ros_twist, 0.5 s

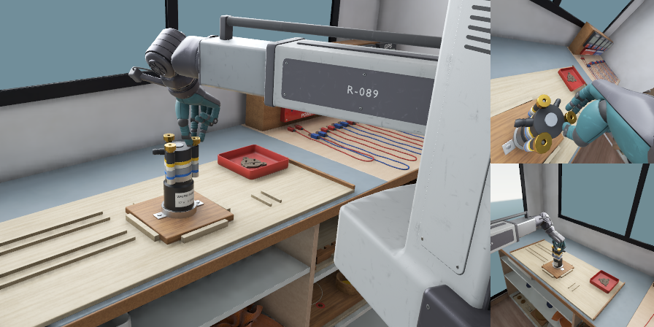R 621 291 201, -1 -1 -100, 73 -68 0, 23, tips 14 28 121, 24 64 122, 6 68 123, -8 29 65, -17 31 56. Base. Camera -399 533 572, 87 -31 -38, -32 -95 3

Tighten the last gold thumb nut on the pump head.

twist: {linear: {x: -0.005, y: -0.001, z: -0.005}, angular: {x: -0.01, y: 0.03, z: 2.17}}
gripper: {position: 0.027}
thumb: {thumb_x: 0.001, thumb_y: -0.003, thumb_z: 0.002}
index: {index_x: 0.000, index_y: 0.005, index_z: 0.002}
middle: {middle_x: 0.000, middle_y: 0.003, middle_z: -0.002}
ring: {ring_x: -0.002, ring_y: 0.002, ring_z: 0.020}
little: {little_x: -0.001, little_y: 0.001, little_z: 0.022}
cmd_vel: {linear: {x: 0.000, y: 0.000}, angular: {z: 0.000}}
